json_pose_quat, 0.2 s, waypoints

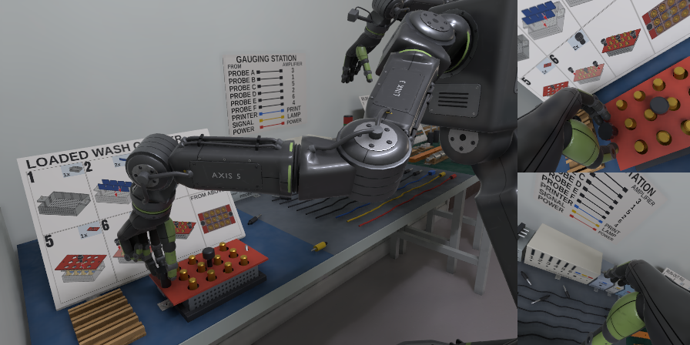R 424 51 363, 0 0 -100, 100 0 0, 96, tips 15 -12 123, 21 106 124, 4 106 125, -13 107 122, -28 104 102. L 97 726 74, -17 -7 -98, -92 -35 18, 35, tips 15 -22 124, 24 -72 125, 7 -72 126, -10 -41 66, -22 -39 59. Base. Camera -444 750 394, 89 -36 -29, -39 -92 -6
{"right": {"position": [0.424, 0.051, 0.363], "rotation": [0.000, 0.707, 0.707, -0.001], "gripper": 0.096, "thumb": [0.015, -0.012, 0.123], "index": [0.021, 0.106, 0.124], "middle": [0.004, 0.106, 0.125], "ring": [-0.013, 0.107, 0.122], "little": [-0.028, 0.104, 0.102]}, "left": {"position": [0.097, 0.726, 0.074], "rotation": [0.077, 0.821, -0.563, -0.050], "gripper": 0.035, "thumb": [0.015, -0.022, 0.124], "index": [0.024, -0.072, 0.125], "middle": [0.007, -0.072, 0.126], "ring": [-0.010, -0.041, 0.066], "little": [-0.022, -0.039, 0.059]}, "base": [0.000, 0.000, 0.000]}

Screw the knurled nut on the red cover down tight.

{"right": {"position": [0.423, 0.051, 0.363]}, "left": {"rotation": [0.083, 0.925, -0.368, -0.030], "little": [-0.021, -0.040, 0.059]}}
